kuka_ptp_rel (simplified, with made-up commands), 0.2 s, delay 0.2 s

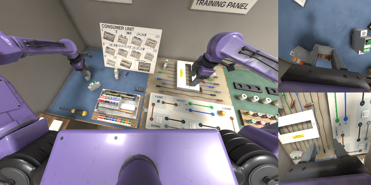R joints 125 77 63 125 -42 -113 6, 402 -299 190, -1 -1 -100, -98 20 1, 57. L joints 128 35 13 82 -25 -60 124, 554 389 64, 0 0 -100, -98 -18 0, 44. Torso joints 773. Base. Head 0 64. Camera 112 0 618, 44 0 -90, -1 -100 0

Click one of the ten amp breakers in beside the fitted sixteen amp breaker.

R: PTP_REL {A1 -0.07, A2 -0.15, A3 -0.01, A4 -0.10, A5 -0.04, A6 0.09, A7 -0.02}
L: PTP_REL {A1 6.03, A2 -0.02, A3 -0.44, A4 1.50, A5 2.46, A6 -5.50, A7 1.78}
L: GRIP(33.9)
